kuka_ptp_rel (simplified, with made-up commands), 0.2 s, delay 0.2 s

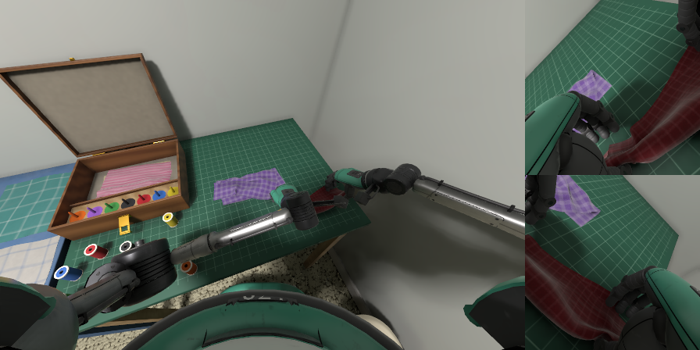R joints 25 72 -49 112 60 -36 7, 433 -256 26, 0 2 -100, 85 53 1, 40, tips 14 20 125, 21 75 125, 4 74 125, -12 75 121, -28 77 110. L joints 31 7 -70 102 -8 -97 77, 377 -84 26, -1 -1 -100, -99 -14 1, 40, tips 15 -19 124, 21 -74 125, 4 -74 125, -12 -75 121, -28 -77 109. Torso joints 301. Base. Head 0 48. Camera 108 0 550, 61 0 -79, 0 -100 0

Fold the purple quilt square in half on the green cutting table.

R: PTP_REL {A1 0.21, A2 -0.24, A3 0.06, A4 -0.12, A5 0.06, A6 -0.28, A7 -0.09}
R: GRIP(39.8)
L: PTP_REL {A1 0.10, A2 0.07, A3 0.19, A4 -0.03, A5 0.13, A6 0.08, A7 -0.17}
